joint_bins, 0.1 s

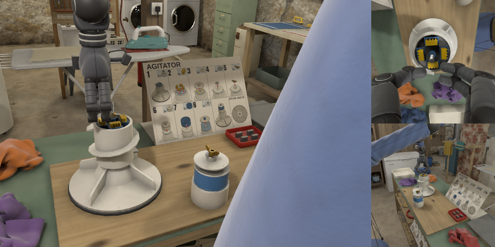R joints 119 25 -116 106 -69 20 11, 743 -76 235, 1 1 -100, -93 37 -1, 26, tips 0 -25 159, 15 24 160, -15 23 160. Torso joints 670. Camera 64 217 576, 68 -58 -44, -63 -77 5

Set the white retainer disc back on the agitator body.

134 128 127 128 128 134 126 46 128 127 128 128 128 128 128 129 128 128
